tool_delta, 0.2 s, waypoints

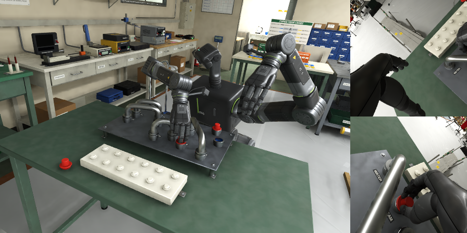R 67 465 791, 0 100 0, 6 0 -100, 14, tips 15 29 124, 24 55 125, 5 60 125, -11 43 56, -22 42 51. L 275 276 719, 0 100 0, 66 0 75, 96, tips 15 12 123, 21 -106 124, 4 -106 125, -13 -107 122, -28 -104 102. Base. Camera 1411, 4 43 90, 100 -8 0

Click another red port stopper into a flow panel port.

R499501498500500500486t501514496i498495498m500492497r500500500l500500500 L500500500500500500500 B500500500
